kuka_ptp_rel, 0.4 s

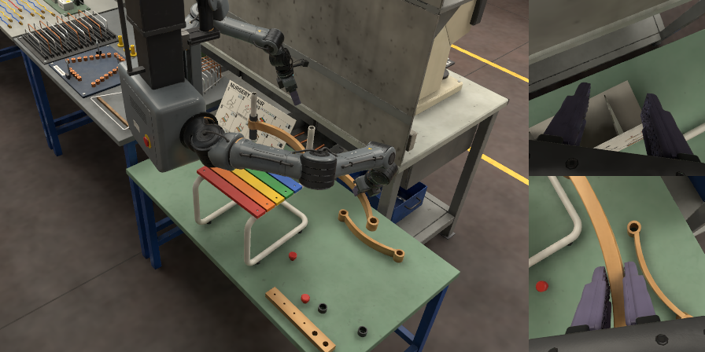R joints 111 62 -129 81 -53 39 -146, 533 -402 289, 9 51 -86, 99 -15 2, 18. L joints 106 30 -114 85 -56 5 -56, 640 155 324, 33 -16 -93, -41 -91 1, 55. Torso joints 413. Base. Camera -540 -1407 1593, 42 63 -66, 85 -53 3

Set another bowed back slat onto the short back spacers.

R: PTP_REL {A1 6.55, A2 0.58, A3 7.84, A4 7.69, A5 -5.59, A6 -2.48, A7 13.51}
R: GRIP(0.3)
